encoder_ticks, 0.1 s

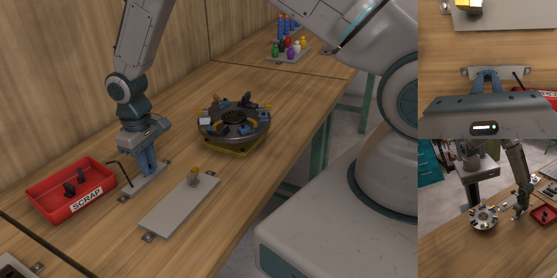R joints -14 53 5 96 -8 32 6, 569 162 26, -1 0 -100, -31 95 0, 17. Torso joints 579. Base. Camera -51 444 525, 66 -51 -55, -66 -75 -10
1893,2648,2110,3144,1956,2413,2113,17,579,0,0,2048

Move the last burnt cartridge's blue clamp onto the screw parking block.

1893,2648,2110,3145,1956,2414,2113,0,579,0,0,2048
